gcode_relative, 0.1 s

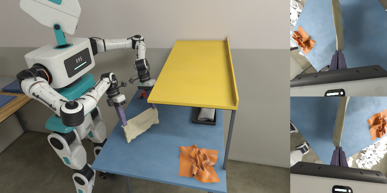R 397 -62 143, 27 -14 -95, 86 -42 31, 2. L 494 131 143, 27 -14 -95, -86 41 -31, 2. Base. Camera 887 -815 841, -36 77 -52, 92 37 -9

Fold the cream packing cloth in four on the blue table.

T1 G91 G1 X0.3 Y-1.7 Z-2.1 A-0.8 B-1.3 C-2.6 S0.0
T2 G91 G1 X9.5 Y-7.5 Z-2.1 A-0.7 B-1.4 C-2.6 S0.0
